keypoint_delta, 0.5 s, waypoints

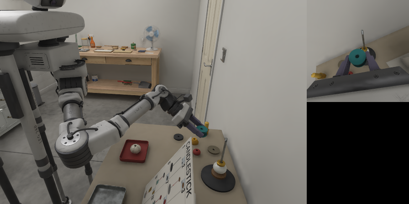R 193 421 594, 76 57 -31, -37 -1 -93, 45. Base. Camera 617, 0 44 90, 100 0 0

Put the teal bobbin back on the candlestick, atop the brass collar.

R525456465496498482500499502 B500500500
